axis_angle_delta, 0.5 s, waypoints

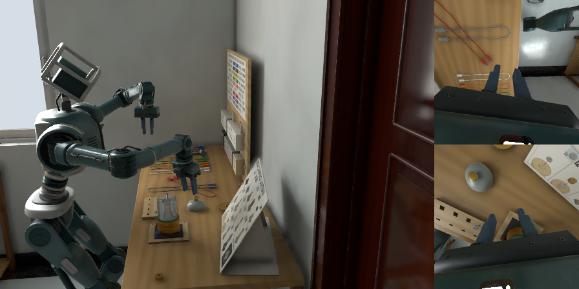R 513 -178 141, 13 12 -98, 65 -76 -1, 44. L 340 231 281, 0 0 -100, -97 26 0, 27. Base. Camera 440 -1783 805, 11 95 -29, 99 -12 -1

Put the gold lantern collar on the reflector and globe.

right position: 14.0 10.1 -7.9; rotation: 0.23 -0.43 -0.87 25.2
left position: 0.0 0.0 0.0
base: 0.0 0.0 0.0
